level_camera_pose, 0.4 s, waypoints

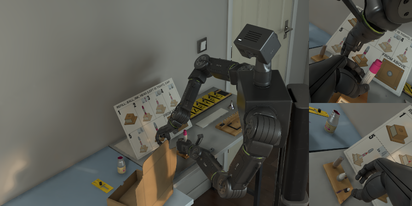R -26 1176 1680, 0 100 0, -93 0 36, 20, tips 13 23 105, 20 55 105, 5 56 105, -9 33 55, -18 33 50. L 84 1169 1685, 19 33 93, 98 -1 -20, 10, tips 14 -27 104, 20 -51 105, 5 -49 104, -8 -36 47, -18 -35 43. Base. Camera 1245, -3 49 87, 100 6 0
R493794670500600500407500536020t500500500i500500500m500500500r500500500l500500500 L521792671519533593598499480010t500500500i500500500m500500500r500500500l500500500 B500500500

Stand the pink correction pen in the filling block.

R497777670500600500403500523034t500493500i500507500m500507500l500500499 L521791671518535592598500480000t496487496i499509497m500503499r500501500l500501501
